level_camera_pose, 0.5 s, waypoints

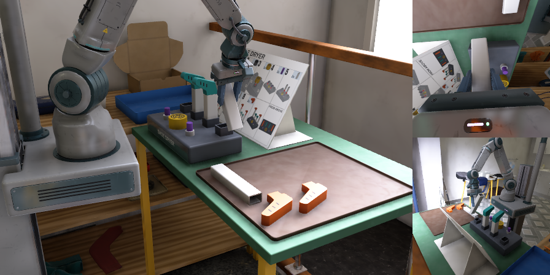R 58 366 1253, -10 94 32, -88 6 -46, 39. Base. Camera 560, -1 36 93, 100 2 0
R514592563490594532412506454039 B500500500

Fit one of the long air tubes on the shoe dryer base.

R510589574478580556412509453028
